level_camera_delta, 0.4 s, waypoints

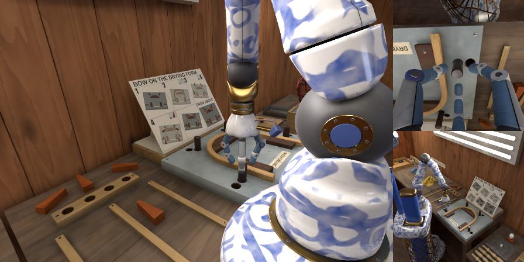R 111 313 527, 2 100 1, -95 2 -31, 47, tips 0 -32 147, 27 16 147, -27 16 147. Base. Camera 414, -2 37 93, 100 6 0

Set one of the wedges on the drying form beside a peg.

R450487483502557501501t500500500i501500500m499500500 B500500500
